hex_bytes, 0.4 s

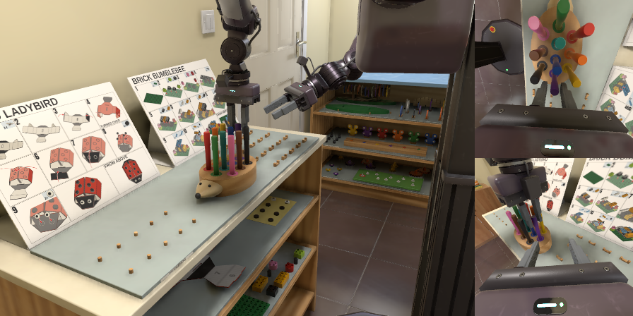R 92 305 1141, -87 42 -25, -27 0 96, 60. L -7 323 1052, 0 100 0, -87 0 49, 26. Base. Camera 468, -1 36 93, 100 3 0

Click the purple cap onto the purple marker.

8008008008008008007558907FE5E8800800800748800800800
